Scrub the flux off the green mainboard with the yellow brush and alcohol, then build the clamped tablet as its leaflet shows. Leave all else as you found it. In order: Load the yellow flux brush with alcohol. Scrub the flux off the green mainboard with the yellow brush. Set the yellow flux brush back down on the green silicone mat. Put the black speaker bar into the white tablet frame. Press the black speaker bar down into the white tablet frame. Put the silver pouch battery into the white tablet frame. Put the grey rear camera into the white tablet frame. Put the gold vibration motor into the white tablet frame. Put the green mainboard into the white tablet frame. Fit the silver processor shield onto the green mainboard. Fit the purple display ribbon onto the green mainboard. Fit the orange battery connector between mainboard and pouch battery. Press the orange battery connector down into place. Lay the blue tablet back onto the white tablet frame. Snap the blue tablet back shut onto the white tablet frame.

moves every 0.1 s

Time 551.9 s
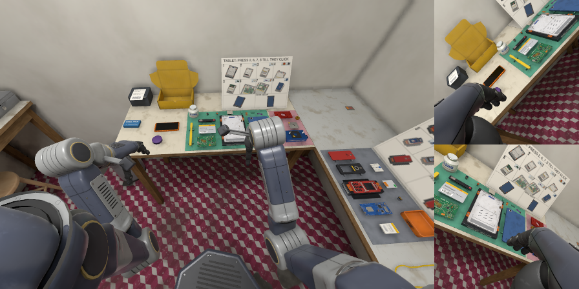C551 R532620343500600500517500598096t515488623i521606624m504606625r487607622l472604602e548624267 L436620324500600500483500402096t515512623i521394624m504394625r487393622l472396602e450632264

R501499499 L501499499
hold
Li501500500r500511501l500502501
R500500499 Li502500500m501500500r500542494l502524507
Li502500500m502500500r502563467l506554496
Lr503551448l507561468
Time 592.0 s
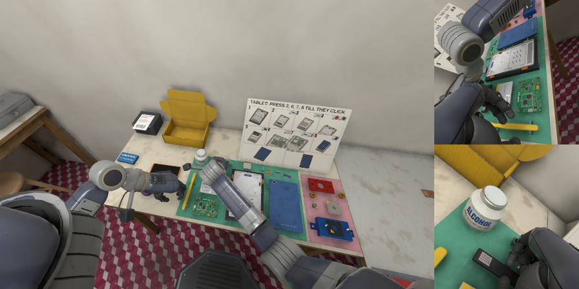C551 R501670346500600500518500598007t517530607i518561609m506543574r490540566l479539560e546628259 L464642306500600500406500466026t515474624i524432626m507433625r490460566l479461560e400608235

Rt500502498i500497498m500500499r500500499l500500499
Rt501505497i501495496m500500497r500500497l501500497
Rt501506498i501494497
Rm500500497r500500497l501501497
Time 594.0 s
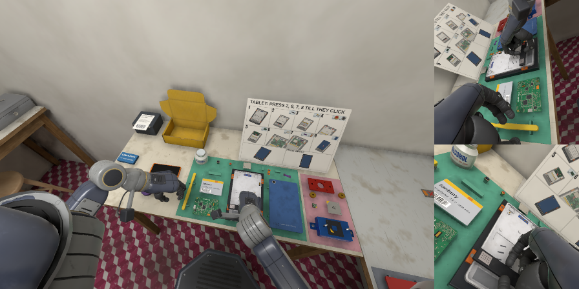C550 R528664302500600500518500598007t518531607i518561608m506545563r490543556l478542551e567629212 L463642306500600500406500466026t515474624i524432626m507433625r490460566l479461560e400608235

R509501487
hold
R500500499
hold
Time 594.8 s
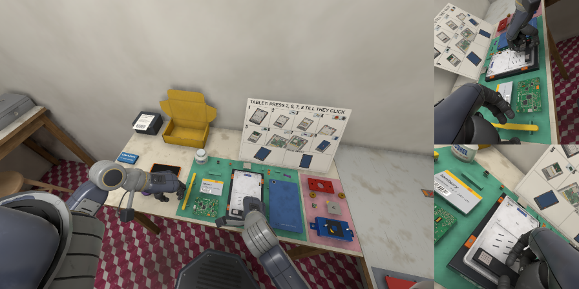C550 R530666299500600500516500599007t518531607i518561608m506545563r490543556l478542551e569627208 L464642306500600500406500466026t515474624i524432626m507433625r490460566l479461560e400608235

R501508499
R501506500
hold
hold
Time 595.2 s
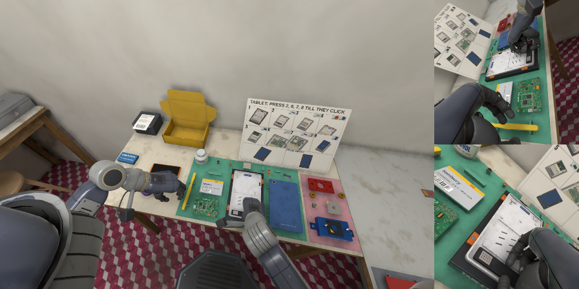C550 R530668299500600500515500599007t518531607i518561608m506545563r490543556l478542551e569627207 L464642306500600500406500466026t515474624i524432626m507433625r490460566l479461560e400608235

hold
R500500499t500502498i501496498 Lt500508500i500492500m500492500
Rt500500499i500499500 Lt500517500i500483500m500483500
Rt500498500i500502500 Lt500522500i500478500m500478500
Rt500497500i500503500
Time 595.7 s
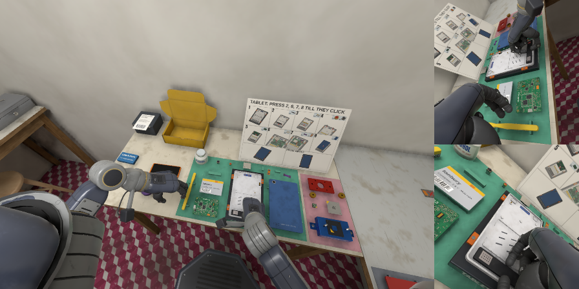C550 R530668299500600500515500599008t518530606i518561608m506545563r490543556l478542551e569627207 L463642306500600500406500466057t515489625i524416626m507417626r490460566l479461560e400608235

Rt499496500i499505500 Lt500509500
Ri499505500m500499504r500498504l500499503
Rm500499506r500499504
Rm500500506r500498507l501498506
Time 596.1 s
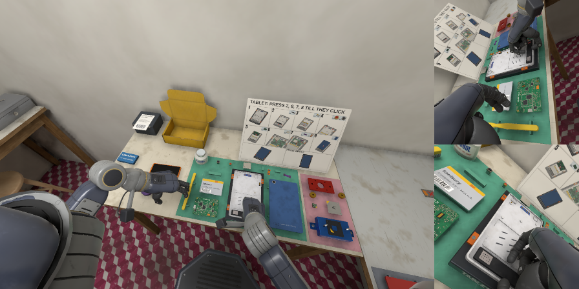C550 R530668299500600500515500599014t517526606i517567608m506544566r490542559l478541553e569627207 L463642306500600500406500466074t515498624i524409626m507409625r490460566l479461560e400608235

Ri500500499m500500506r500500504l500499503
Rm500500505r500500503l500500503
Rm500499504r500500502l500500502
Rr500500502
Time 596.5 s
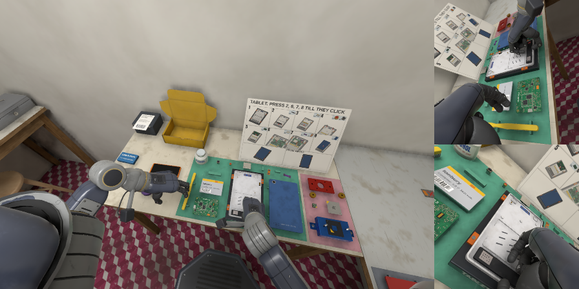C550 R530668299500600500515500599014t517526606i517567607m506544573r490541563l478540557e569627207 L463642306500600500406500466074t515498624i524409626m507409625r490460566l479461560e400608235

R501498501501500500500r500500502
R501495504503500500500m500500501r500500502l501500501
R501494507506500500500r500499501
R502497509508500499500r500499501
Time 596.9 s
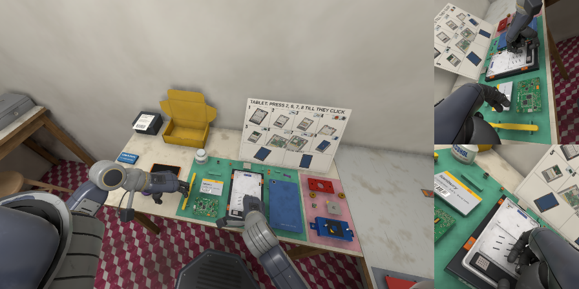C550 R530666301500600505515495599014t517526606i517567607m506543574r490541566l479540559e569627207 L463642306500600500406500466074t515498624i524409626m507409625r490460566l479461560e400608235

R501500507506500499500l500499501
R501503503
R501505500501500500500
R501505499
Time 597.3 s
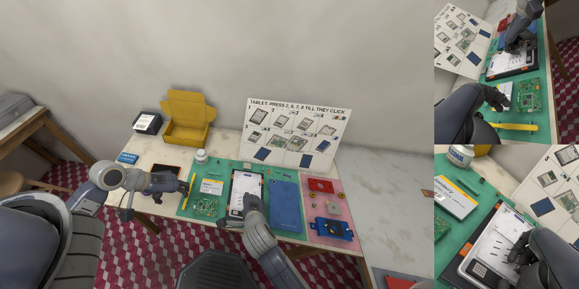C550 R531667303501599510515490598014t517526606i517567607m506543574r490540566l478539559e570626206 L463642306500600500406500466074t515498624i524409626m507409625r490460566l479461560e400608235

R500504499
hold
hold
hold
R501501500499500500500t501499502
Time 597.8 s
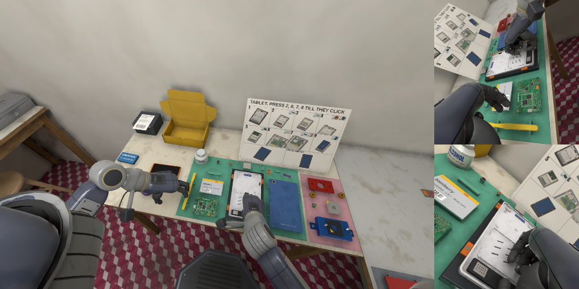C550 R531667303501599510515490598013t517527605i517567607m506543574r490540566l478539559e570626206 L464642306500600500406500466074t515498624i524409626m507409625r490460566l479461560e400608236

R501497500497500500500
R503491501495500501500 L504502502500497501500
R505485502493499501500 L510505506500491501500
R511485502493494501500t500500499 L518509511500484500500
